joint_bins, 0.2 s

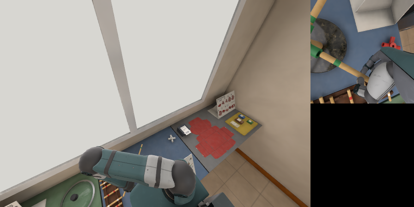R joints -53 78 121 -26 -160, 271 241 150, 56 41 -72, -62 -38 -69, 1, tips 17 34 106, 19 57 107, 7 44 64. Torso joints 967. Base. Camera 14 133 1166, 65 -35 -67, -48 -88 0

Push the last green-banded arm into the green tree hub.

129 128 128 128 127 1 128 128 128 128 128 128 128 128 128 128 128 128 128
